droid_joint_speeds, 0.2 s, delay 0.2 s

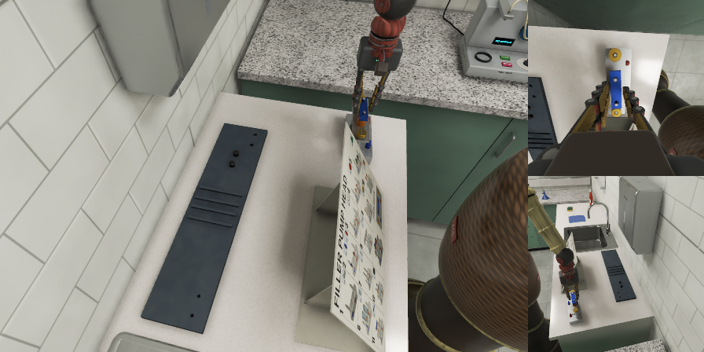R joints 31 18 34 100 0 29 47, 466 -264 155, -1 1 -100, -98 -20 1, 28. Torso joints 434. Base. Camera 480 479 779, 21 -56 -81, -94 -33 -1

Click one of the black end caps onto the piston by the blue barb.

[-0.31, 0.12, -0.03, -0.19, -0.10, -0.06, 0.21, 0.79, 0.000, 0.000, 0.000, 0.00]
